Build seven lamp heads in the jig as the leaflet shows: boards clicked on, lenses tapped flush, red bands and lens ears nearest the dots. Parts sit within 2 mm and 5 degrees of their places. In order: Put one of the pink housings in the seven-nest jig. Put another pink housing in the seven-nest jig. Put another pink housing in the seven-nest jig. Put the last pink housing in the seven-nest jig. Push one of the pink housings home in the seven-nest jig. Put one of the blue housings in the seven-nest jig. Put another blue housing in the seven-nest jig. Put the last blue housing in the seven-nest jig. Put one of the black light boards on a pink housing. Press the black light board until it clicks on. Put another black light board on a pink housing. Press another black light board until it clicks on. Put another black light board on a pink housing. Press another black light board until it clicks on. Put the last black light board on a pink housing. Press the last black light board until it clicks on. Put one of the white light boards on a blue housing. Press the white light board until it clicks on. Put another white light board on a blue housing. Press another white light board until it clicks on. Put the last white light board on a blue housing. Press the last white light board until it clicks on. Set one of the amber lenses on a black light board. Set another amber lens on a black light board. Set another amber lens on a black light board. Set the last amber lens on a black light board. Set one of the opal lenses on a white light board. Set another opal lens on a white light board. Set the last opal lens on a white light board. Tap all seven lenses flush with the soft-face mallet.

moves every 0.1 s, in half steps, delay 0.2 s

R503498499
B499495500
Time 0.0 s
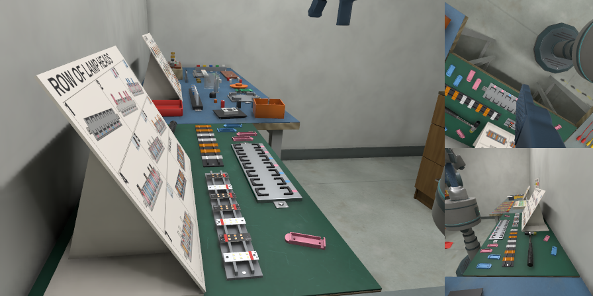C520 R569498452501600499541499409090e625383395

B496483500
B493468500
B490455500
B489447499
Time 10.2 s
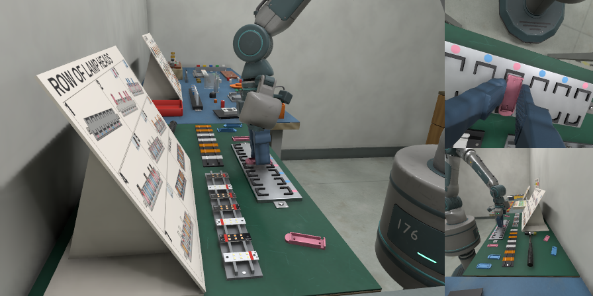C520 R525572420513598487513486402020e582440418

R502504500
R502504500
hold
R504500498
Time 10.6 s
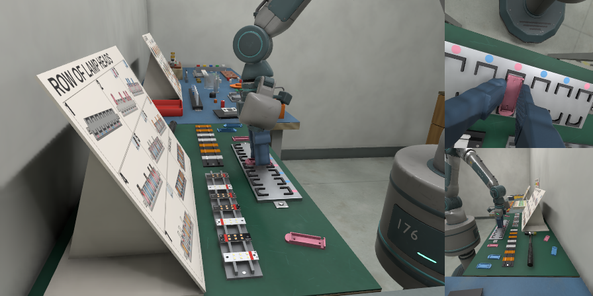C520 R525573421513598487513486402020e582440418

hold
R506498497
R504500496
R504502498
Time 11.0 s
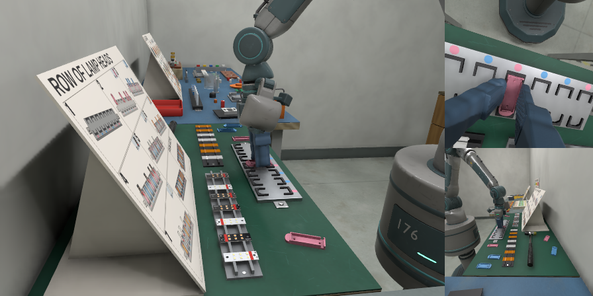C520 R525574421513598487513486402020e581440418

hold
hold
hold
R504498500500500500505
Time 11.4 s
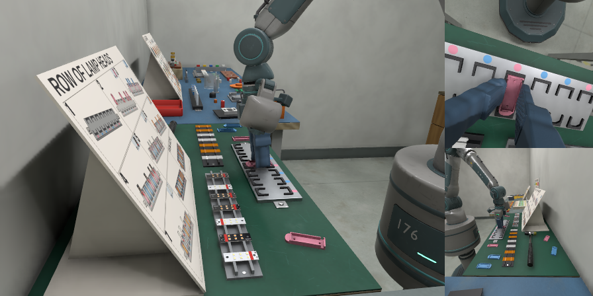C520 R525574420513598487513486402020e581440418

hold
hold
hold
hold
R500494498
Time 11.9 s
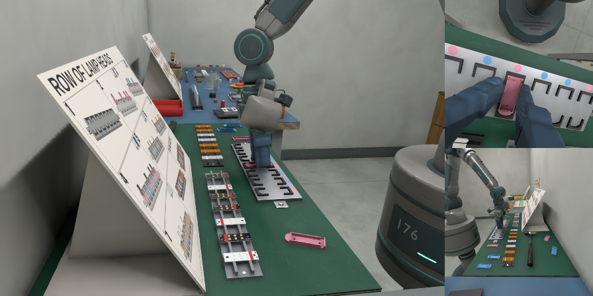C520 R526574421513598487513486402025e581440418

R500488496
R502472498
R502460504500500500503
R499460530
R494472562498498500500
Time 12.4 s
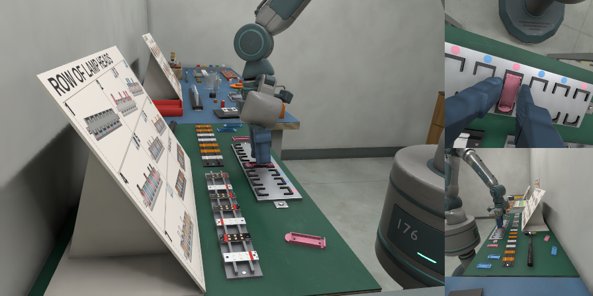C520 R525571420513598487513486402025e583440418

R486486601496498498500
R483494631494498495500
R481500647492498495500
R483498647492498495500
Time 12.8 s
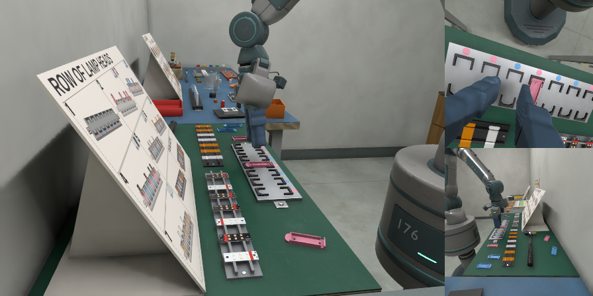C520 R523566439515598485514482403028e582441427

R485498631496498496500
R488500607498498498500
R492506566
R497512532500498500500
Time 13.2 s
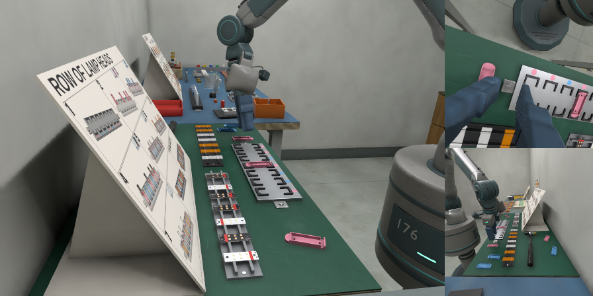C520 R519566464517596480515477404028e578448439

R501520506
R502524500
R502516498502500500500
hold
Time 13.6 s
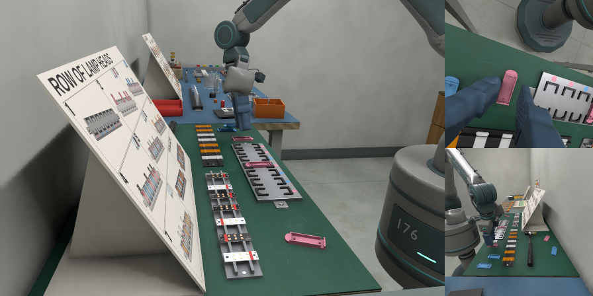C520 R518570471518596479516476404028e575452445

hold
hold
R502508498500502500500
R502518496500504500500
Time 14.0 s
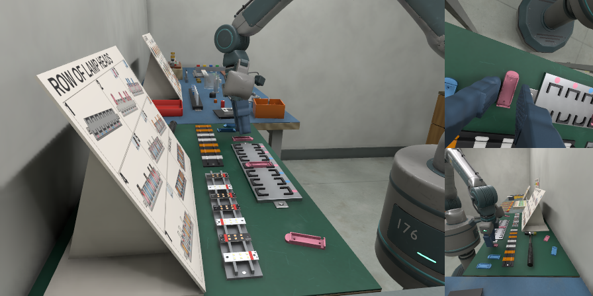C520 R518571471518596480516477404028e574453445

R502524496
R502520498
R502512500
hold
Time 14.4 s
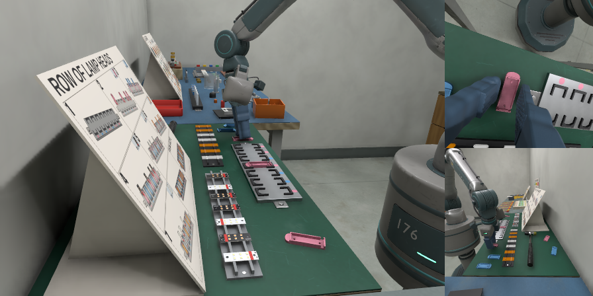C520 R518575470518596480514477404028e573455446

hold
R502502498500500500491
hold
hold
hold
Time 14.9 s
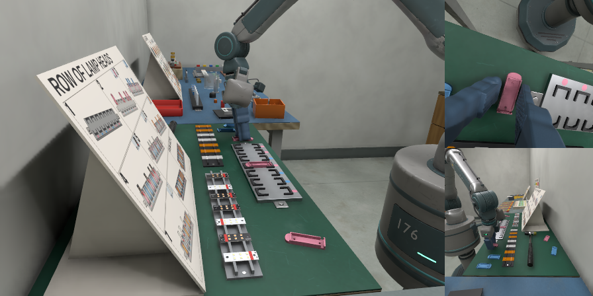C520 R518576471517596480514478403027e573455446

hold
hold
R504478498500502500500
R504456498500506500500
R502446494500528500500
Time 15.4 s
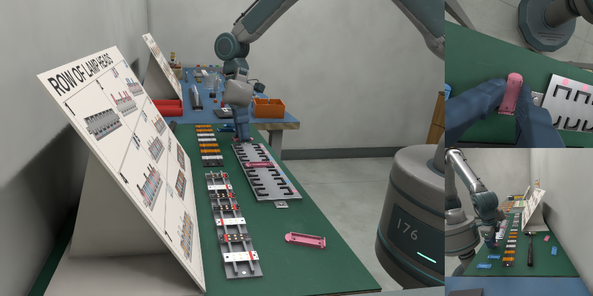C520 R518576471517596480514478404020e573455446

R503454492500556500500
R502472486502586498500
R504488479502606498500
R502496472502614499500
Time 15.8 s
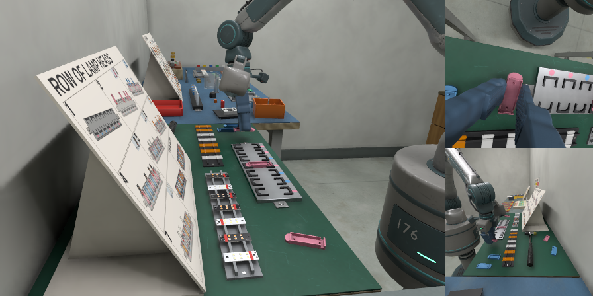C520 R518568470513596477494478403020e577451444

R504496469502616499500
R502496462502616499500
R504498457500616497500
R503496454499616497500
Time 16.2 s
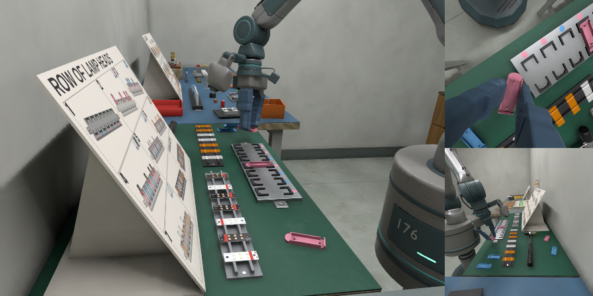C520 R518567465496597476426481435020e584444441

R503496455499614498500
R504496460500608498500
R503496465500602498500
R502496470497594499500
